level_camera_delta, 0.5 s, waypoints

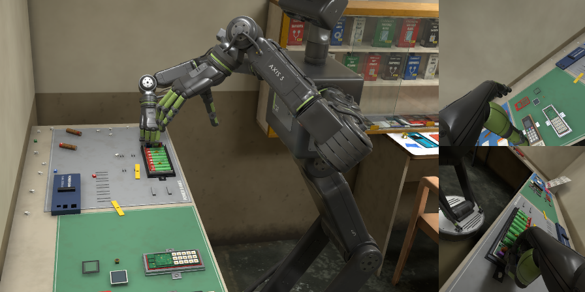R -180 815 1705, -1 100 1, 25 1 -97, 0, tips 18 38 105, 19 55 106, 6 43 73, -10 40 66, -21 39 59. L -36 428 1021, 0 100 0, 97 0 24, 96, tips 15 12 123, 21 -106 124, 4 -106 125, -13 -107 122, -28 -104 102. Base. Camera 840, 3 43 90, 100 -7 0

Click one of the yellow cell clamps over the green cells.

R502508502500500500504t500495504i498508504m500500501r500500501l500500501 L500500499 B500500500
